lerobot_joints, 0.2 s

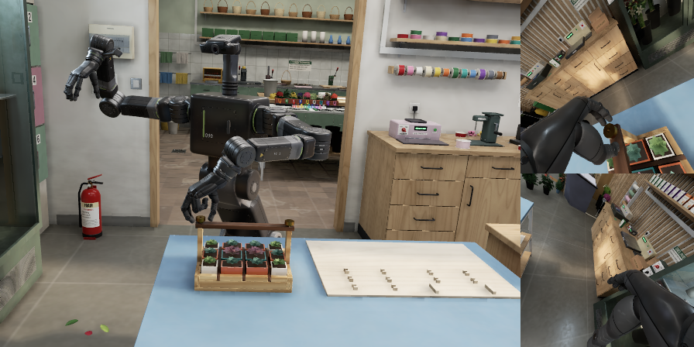R joints 72 80 -15 109 -91 112 -157, 326 -438 446, 0 0 -100, 100 0 0, 96, tips 15 -12 123, 21 106 124, 4 106 125, -13 107 122, -28 104 102. L joints 85 52 -84 78 102 -58 -26, 565 264 180, -1 0 -100, -66 75 1, 38, tips 15 -20 124, 23 -73 126, 6 -73 125, -10 -41 60, -22 -40 54. Torso joints 360. Base. Camera 1631 989 657, -86 -44 -26, -46 88 5
{"right_j1.pos": 72.3, "right_j2.pos": 80.0, "right_j3.pos": -14.8, "right_j4.pos": 109.2, "right_j5.pos": -91.3, "right_j6.pos": 111.9, "right_j7.pos": -156.8, "right_grip.pos": 100, "right_thumb_x.pos": 14.9, "right_thumb_y.pos": -12.0, "right_thumb_z.pos": 123.1, "right_index_x.pos": 21.1, "right_index_y.pos": 105.7, "right_index_z.pos": 124.2, "right_middle_x.pos": 3.9, "right_middle_y.pos": 106.3, "right_middle_z.pos": 125.3, "right_ring_x.pos": -12.5, "right_ring_y.pos": 106.7, "right_ring_z.pos": 121.6, "right_little_x.pos": -28.2, "right_little_y.pos": 104.4, "right_little_z.pos": 102.2, "left_j1.pos": 85.1, "left_j2.pos": 51.8, "left_j3.pos": -84.4, "left_j4.pos": 78.3, "left_j5.pos": 102.2, "left_j6.pos": -57.5, "left_j7.pos": -26.5, "left_grip.pos": 40, "left_thumb_x.pos": 15.5, "left_thumb_y.pos": -20.2, "left_thumb_z.pos": 124.5, "left_index_x.pos": 23.2, "left_index_y.pos": -73.4, "left_index_z.pos": 125.9, "left_middle_x.pos": 6.0, "left_middle_y.pos": -73.0, "left_middle_z.pos": 125.0, "left_ring_x.pos": -10.0, "left_ring_y.pos": -41.5, "left_ring_z.pos": 60.0, "left_little_x.pos": -21.9, "left_little_y.pos": -40.2, "left_little_z.pos": 54.2, "t1.pos": 360.5, "forward.pos": 0.0, "left.pos": 0.0, "turn_left.pos": 0.0}

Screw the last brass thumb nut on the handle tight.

{"right_j1.pos": 72.3, "right_j2.pos": 80.0, "right_j3.pos": -14.8, "right_j4.pos": 109.2, "right_j5.pos": -91.3, "right_j6.pos": 111.9, "right_j7.pos": -156.8, "right_grip.pos": 100, "right_thumb_x.pos": 14.9, "right_thumb_y.pos": -12.0, "right_thumb_z.pos": 123.1, "right_index_x.pos": 21.1, "right_index_y.pos": 105.6, "right_index_z.pos": 124.3, "right_middle_x.pos": 3.9, "right_middle_y.pos": 106.3, "right_middle_z.pos": 125.3, "right_ring_x.pos": -12.6, "right_ring_y.pos": 106.7, "right_ring_z.pos": 121.6, "right_little_x.pos": -28.2, "right_little_y.pos": 104.3, "right_little_z.pos": 102.2, "left_j1.pos": 87.8, "left_j2.pos": 54.5, "left_j3.pos": -89.1, "left_j4.pos": 88.4, "left_j5.pos": 84.2, "left_j6.pos": -52.2, "left_j7.pos": 8.2, "left_grip.pos": 41, "left_thumb_x.pos": 15.7, "left_thumb_y.pos": -19.9, "left_thumb_z.pos": 124.5, "left_index_x.pos": 23.1, "left_index_y.pos": -73.9, "left_index_z.pos": 125.9, "left_middle_x.pos": 6.3, "left_middle_y.pos": -73.6, "left_middle_z.pos": 125.0, "left_ring_x.pos": -10.0, "left_ring_y.pos": -42.5, "left_ring_z.pos": 64.0, "left_little_x.pos": -21.1, "left_little_y.pos": -39.3, "left_little_z.pos": 56.1, "t1.pos": 360.5, "forward.pos": -0.1, "left.pos": 0.0, "turn_left.pos": 0.0}
